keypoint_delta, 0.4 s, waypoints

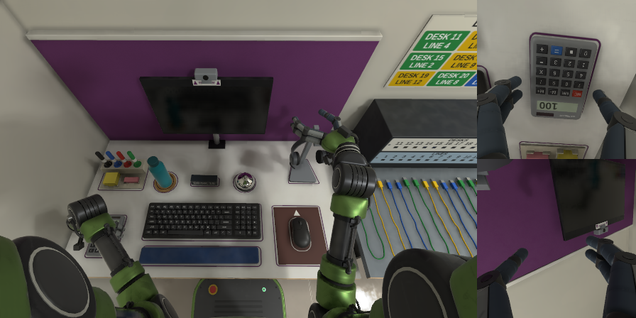R 214 487 460, -50 12 86, -86 -10 -49, 90, tips 0 -54 146, 12 53 147, -12 53 147. L -487 811 209, 0 100 0, -100 0 0, 111, tips 0 67 146, 12 -61 147, -12 -61 147. Base. Head 0 57. Camera 1599, 0 84 54, 100 0 0

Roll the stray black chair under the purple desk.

R500500500504501502496500498t500500500i500500500m500501500 L561412546499497543507496531t500499500i500497500m500497500 B500500500 E500500
